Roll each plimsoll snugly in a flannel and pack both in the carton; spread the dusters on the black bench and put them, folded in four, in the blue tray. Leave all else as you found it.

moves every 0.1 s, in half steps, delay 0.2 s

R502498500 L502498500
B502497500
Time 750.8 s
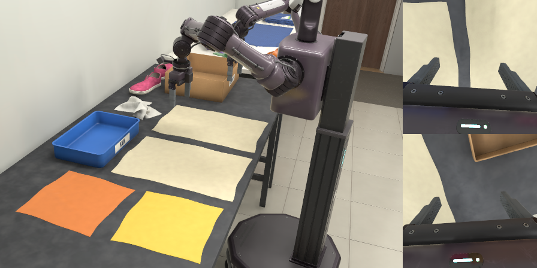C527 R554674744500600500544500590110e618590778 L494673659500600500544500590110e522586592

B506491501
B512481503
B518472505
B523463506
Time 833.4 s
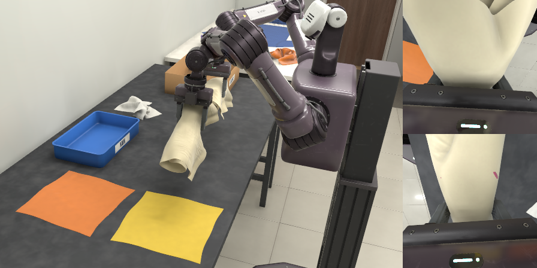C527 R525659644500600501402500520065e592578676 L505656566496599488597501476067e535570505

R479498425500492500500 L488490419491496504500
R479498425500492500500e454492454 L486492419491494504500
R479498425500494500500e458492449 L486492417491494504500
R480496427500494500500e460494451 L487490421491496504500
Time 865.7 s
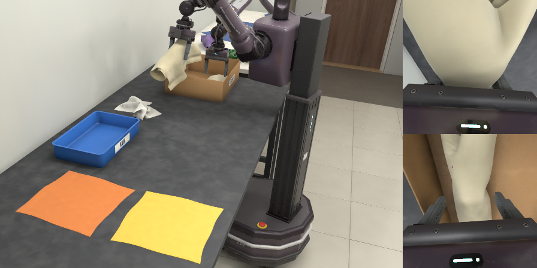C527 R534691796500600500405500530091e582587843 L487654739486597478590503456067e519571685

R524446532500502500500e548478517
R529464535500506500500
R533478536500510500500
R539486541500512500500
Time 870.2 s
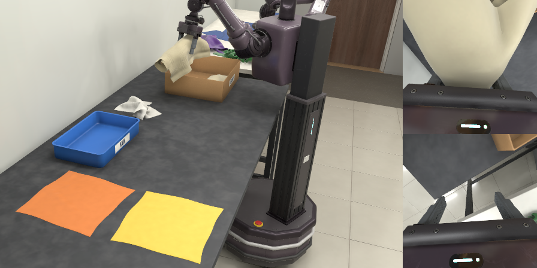C527 R598672841500600500428500569091e670595854 L494653763482597481580503440067e515571703

L504498522498496500500e506490533
L509498547498492500500e521476565
L511500569496490503500e523478589
L514500581494486503500e528486603
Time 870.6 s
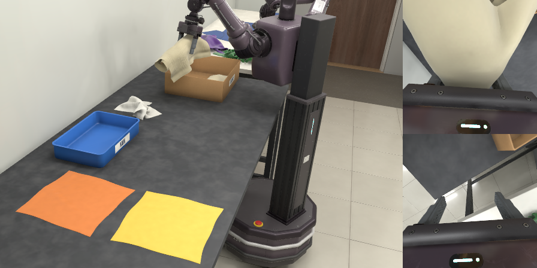C527 R598671841500600500428500569091e670595854 L495653764482597481581503441067e516570706

L514502583494486503500e537492607
L513502579496486503500e536500601
L512504573496486503500e539506596
L511506569496486503500e541514596
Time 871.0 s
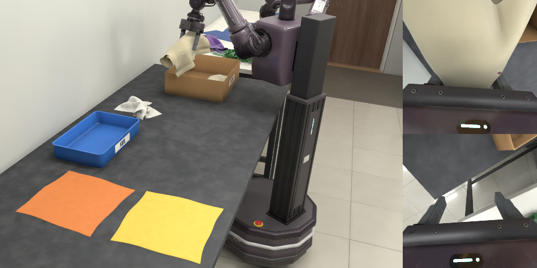C527 R598672841500600500428500569091e670595854 L497654782483595475586502449067e523566727

L511506567496486503500e536524591
L509508566496486501500e539530588
L509512566498488502500e538538582
L509518568500490502500e525550577
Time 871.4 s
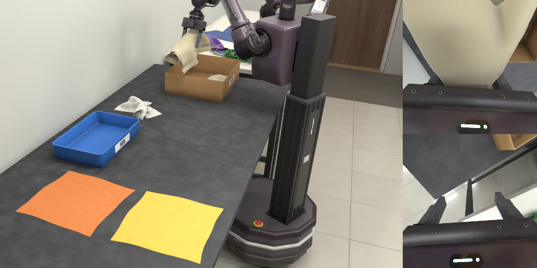C527 R598671841500600500428500569091e670595854 L500655798484594470591502458067e531569747

L508526562502492502500e512560571
L506532550502492502500e502564563
L502536530500494500500
L498540513500496500500
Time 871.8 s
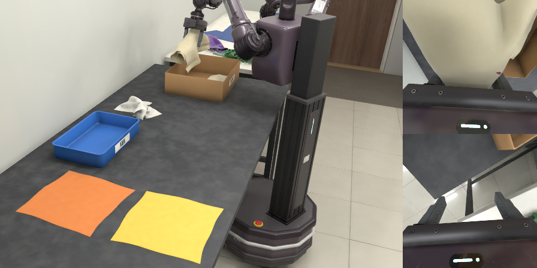C527 R598672841500600500428500569091e670595854 L502660813486594469594503466067e537579763

L498548502500498500500e486526513
L500556498e483524509
L497558496500500498500e481528510
L496554499e484532511
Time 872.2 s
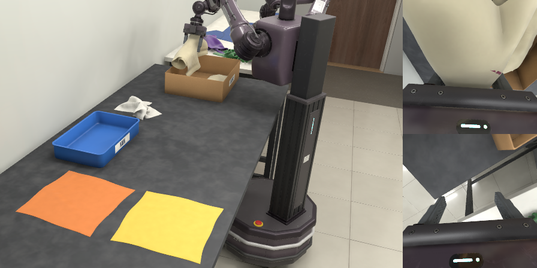C527 R598671841500600500428500569091e670595854 L502669819487594468595503469067e535587769

L492546502e488532512
L490540500e492530514
L489534498
L491532498
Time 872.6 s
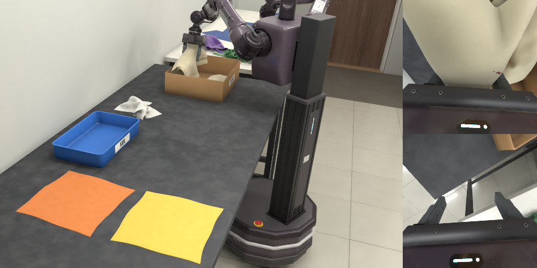C527 R598672841500600500428500569091e670595854 L501681819488594468595502469067e530592771

L497530496
L505530495
L513528493
L519528490
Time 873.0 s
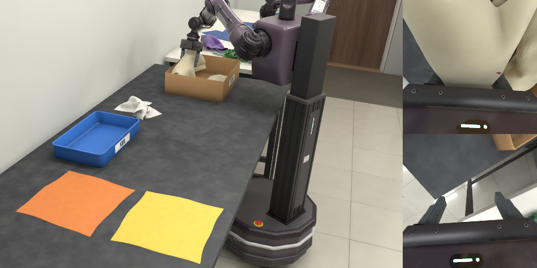C527 R598672841500600500428500569091e670595854 L499690819488594468595502469067e528597772

L522526490
L522522490
L522522490500498498500
L522522490
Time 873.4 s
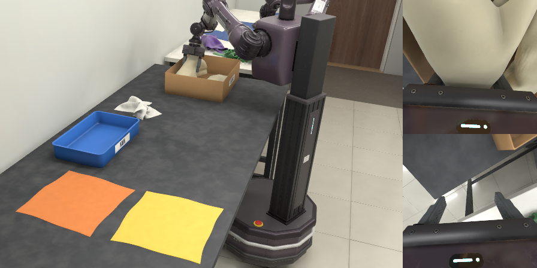C527 R598672841500600500428500569091e670595854 L502696818487594468595502469067e526599772

L522520490500500498500
L520516490500500498500
L520514490
L520514490
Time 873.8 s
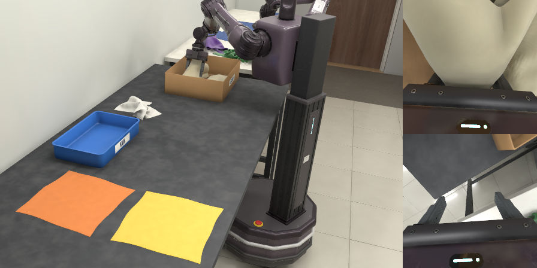C527 R598672841500600500428500569091e670595854 L506701817489594468595501470067e524601771

L519514490
L517512493
L511510494
L507508495
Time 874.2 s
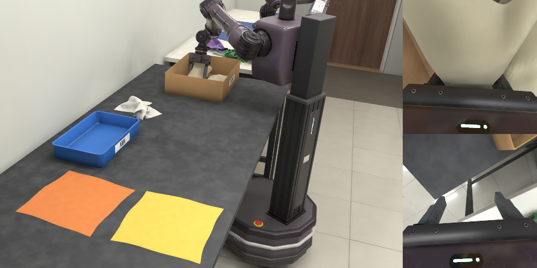C527 R598672841500600500428500569091e670595854 L511705815489594468595500470067e523602771

L505506495
hold
hold
L500500498
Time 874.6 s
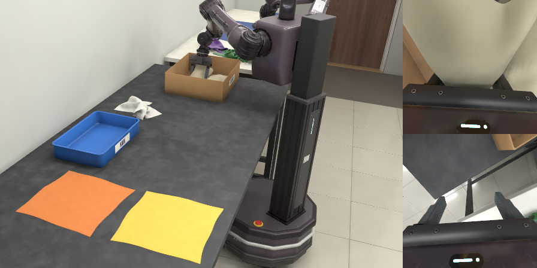C527 R598672841500600500428500569091e670595854 L513707815489594467595500470067e523603771

hold
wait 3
L501502496
L501506496500500500511
L500504498
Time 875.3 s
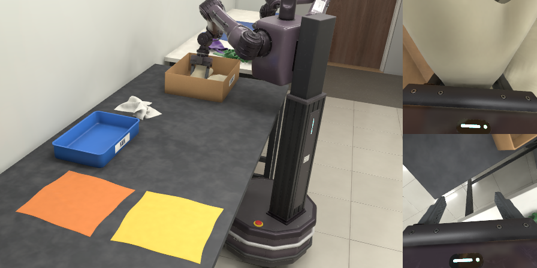C527 R598672841500600500428500569091e670595854 L513708815489594467595501470067e523604772

L498502498500500500519
hold
hold
hold
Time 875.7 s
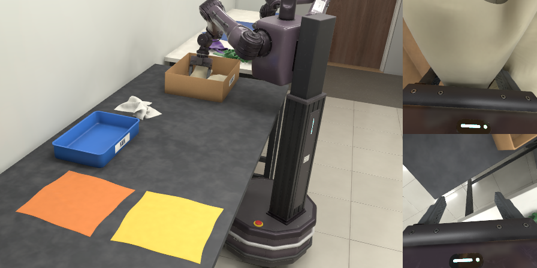C527 R598672841500600500428500569091e670595854 L513709815489594467595500470086e523604772

L500496498502500500500
L500488500
L503478504504500499500
L503468506
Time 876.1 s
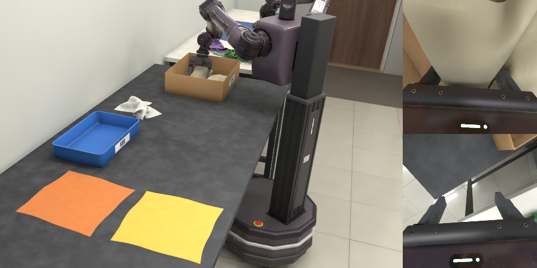C527 R598672841500600500428500569091e670595854 L513708815489594468595500470086e523604772

L503460504504500497500
L503454504506500497500
L500452502506500499503
L500448500506500499500
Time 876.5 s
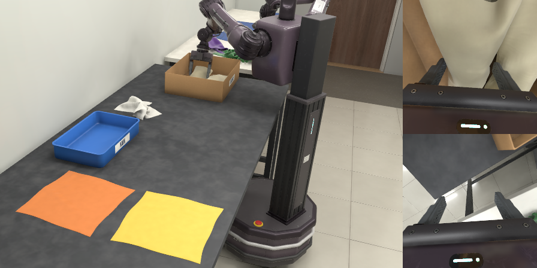C527 R598672841500600500428500569091e670595854 L513701817491595470595500470086e522600770

L500446498506500499500
L500440490509500496500
L498434480515500493500
L494434467519500494500
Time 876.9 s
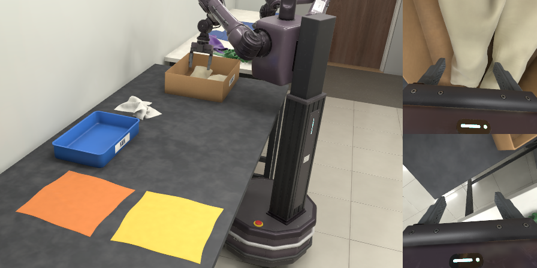C527 R598672841500600500428500569091e670595854 L513690817491596475595501470089e521594765

L491438455521500494495e460460408
L490454447517500495500
L491468443511500496489
L489478433507500497500
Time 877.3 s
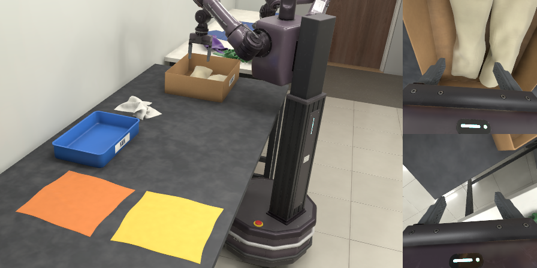C527 R598672841500600500428500569091e670595854 L512676810496599489595501470089e513584747

L489482421507500497495
L488486409507500497500
L488490405507500497497e482506394
L490494418
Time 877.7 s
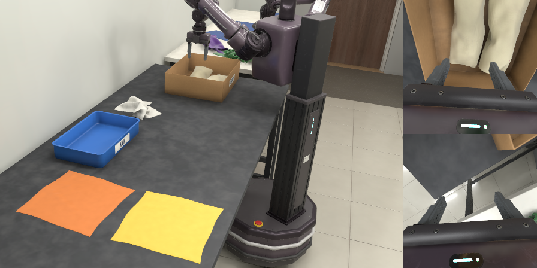C527 R598672841500600500428500569091e671595854 L509671794498600496595500470073e505582727

L495496442504500499500
L497500472
L498500492
hold
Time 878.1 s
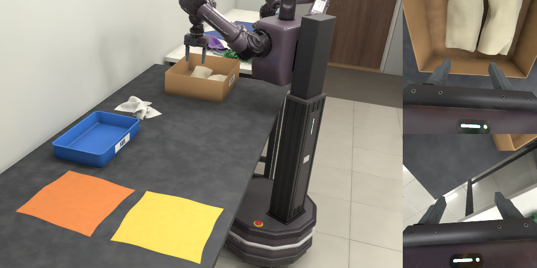C527 R598671841500600500428500569091e670595854 L507670779500600501595500470070e502584706

hold
hold
hold
hold
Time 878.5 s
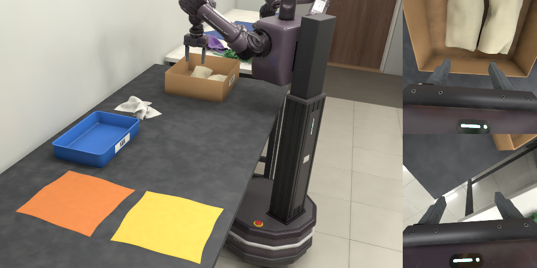C527 R598672841500600500428500569091e670595854 L507670779500600500595500470070e502584705

L499498496
hold
hold
hold
B499503502
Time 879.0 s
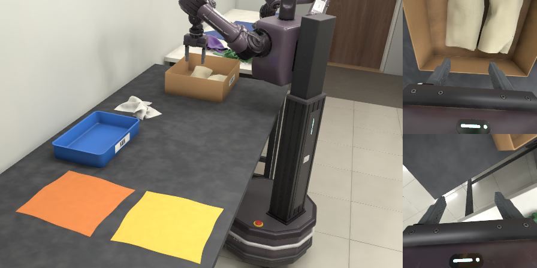C527 R598672841500600500428500569091e670595854 L507670779500600500595500470070e502584705

B496510510
B492521522
B488533534
B484543543
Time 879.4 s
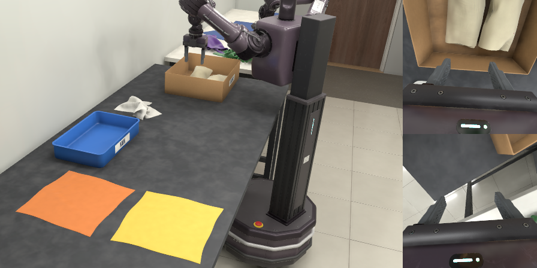C527 R595672839500600499426500568091e668595853 L505670775499600500596500471070e502584702

B480550550
B478555555
L504498501500500500500 B477558559
L504498501 B476558560
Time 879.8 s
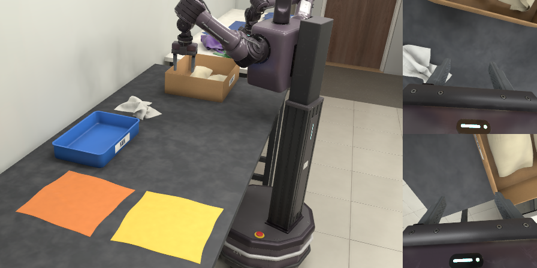C527 R573671815500600500418500557091e646595841 L493670738500600500599500485070e500585670

B476557559
B478554556
B481548550
B484540542
